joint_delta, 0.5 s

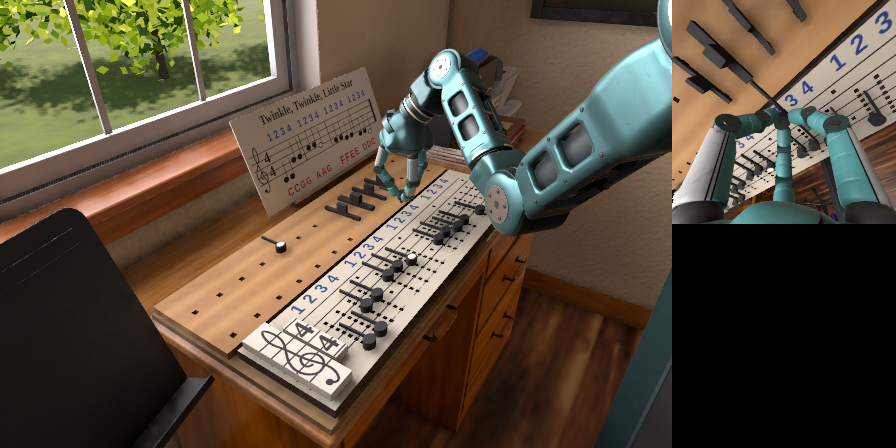R joints 84 31 91 33 -95 136, 194 -478 84, 1 0 -100, -88 47 -1, 14, tips 0 -16 152, 13 7 151, -14 8 152. Torso joints 635. Base. Camera 432 315 528, -11 -84 -53, -99 15 -3

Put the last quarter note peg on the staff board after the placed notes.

R661508483569424380486t500509496i488493494m512493494 B500500500
